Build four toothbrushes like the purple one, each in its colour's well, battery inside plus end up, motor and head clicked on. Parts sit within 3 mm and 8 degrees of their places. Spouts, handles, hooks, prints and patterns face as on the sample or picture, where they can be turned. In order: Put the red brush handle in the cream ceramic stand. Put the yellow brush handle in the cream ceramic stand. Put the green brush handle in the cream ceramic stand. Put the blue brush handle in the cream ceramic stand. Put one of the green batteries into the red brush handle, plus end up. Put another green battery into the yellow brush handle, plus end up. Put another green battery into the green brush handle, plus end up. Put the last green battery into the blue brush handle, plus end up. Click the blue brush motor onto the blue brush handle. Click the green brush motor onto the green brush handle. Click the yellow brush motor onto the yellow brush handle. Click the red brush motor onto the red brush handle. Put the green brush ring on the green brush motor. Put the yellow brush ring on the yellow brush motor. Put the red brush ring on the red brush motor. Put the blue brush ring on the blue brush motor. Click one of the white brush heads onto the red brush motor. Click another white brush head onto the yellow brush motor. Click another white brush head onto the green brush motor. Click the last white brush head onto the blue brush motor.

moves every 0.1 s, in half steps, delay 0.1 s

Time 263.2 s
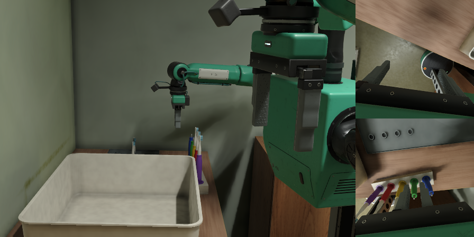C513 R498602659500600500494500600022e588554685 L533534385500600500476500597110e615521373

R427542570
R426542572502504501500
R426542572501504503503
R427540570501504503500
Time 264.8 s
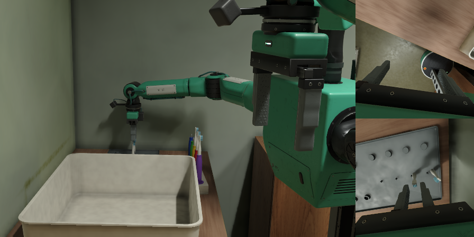C513 R451628704500600500501500600025e540563679 L533533385499600500476500597110e616521373

hold
hold
R501512498
R501526498499498502500
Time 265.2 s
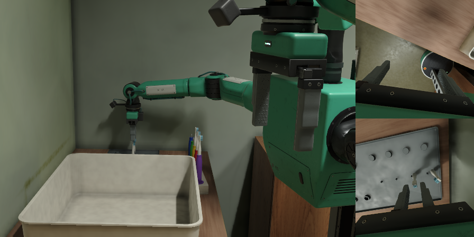C513 R451628704500600500501500600025e540563679 L533534385500600500476500597110e616521373

R501532498
R503526499
R503514499
hold
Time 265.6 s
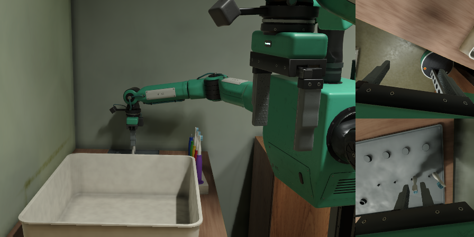C513 R451635704499600500500500600025e540564679 L533534385500600500476500597110e616521373

hold
R501496498500500500475
hold
hold
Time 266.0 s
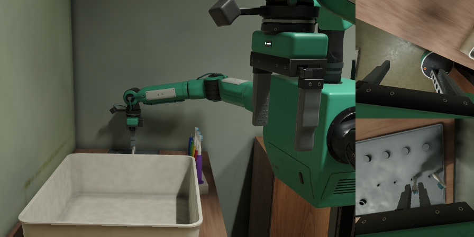C513 R451635704499600500500500600011e539564679 L533534385500600500476500597110e616521373

hold
R503496499
R503484499
R504470498
R512456491
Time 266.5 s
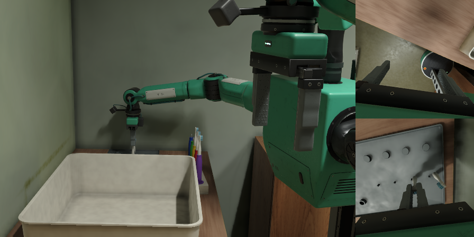C513 R451635704500600500500500600010e540564679 L533534385500600500476500597110e616521373

R528448482500498500500
R552446464
R573450449500498500500
R582454442500496500500e586478524
